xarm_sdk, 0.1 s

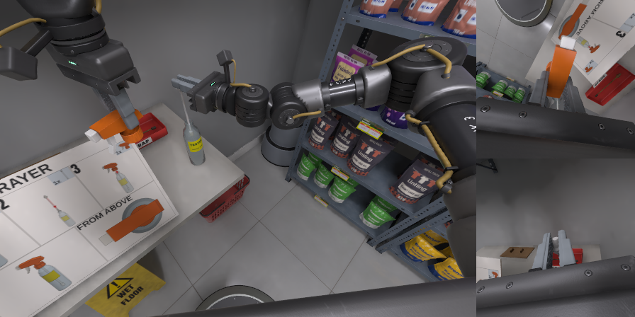R 615 95 323, 58 81 0, 81 -58 1, 11. L 423 165 366, 0 0 -100, 56 83 0, 23. Base. Camera 126 -7 592, 63 -6 -77, -10 -100 0
right.set_servo_cartesian([615.3, 95.3, 323.1, 92.9, -89.7, 141.6])
right.set_gripper_position(86)
left.set_servo_cartesian([423.1, 164.8, 365.9, 180.0, -0.1, 145.7])
left.set_gripper_position(179)
base.move(0.0, 0.0, 0.0)

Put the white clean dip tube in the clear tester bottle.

right.set_servo_cartesian([615.5, 95.3, 273.9, 58.5, -89.6, 176.0])
right.set_gripper_position(70)
left.set_servo_cartesian([423.5, 164.6, 365.9, 180.0, -0.1, 145.7])
left.set_gripper_position(99)
base.move(0.2, 0.0, 0.0)
